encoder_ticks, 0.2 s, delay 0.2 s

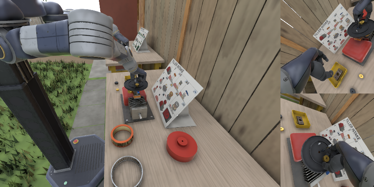R joints 28 96 -113 97 67 -36 43, 501 -25 219, -1 -1 -100, 76 66 -1, 12, tips 15 28 124, 15 67 126, 6 44 73, -10 40 65, -21 39 59. L joints 84 98 -92 108 98 -49 -1, 459 311 322, 0 0 -100, -91 41 0, 22, tips 15 -21 124, 16 -72 125, 6 -43 74, -10 -40 66, -21 -40 59. Torso joints 633. Base. Camera 380 -688 606, 18 81 -56, 98 -20 1
2372,3137,758,3151,2806,1643,2538,12,15,28,124,15,67,126,6,44,73,-10,40,65,-21,39,59,3002,3159,1004,3272,3158,1491,2032,22,15,-21,124,16,-72,125,6,-43,74,-10,-40,66,-21,-40,59,633,0,0,2048

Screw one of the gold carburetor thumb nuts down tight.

2353,3187,703,3151,2822,1708,2576,0,16,39,121,17,51,121,6,44,71,-10,40,63,-20,39,56,3002,3160,1003,3273,3157,1491,2033,22,15,-21,124,16,-73,125,6,-43,74,-10,-40,66,-21,-40,59,633,0,0,2048
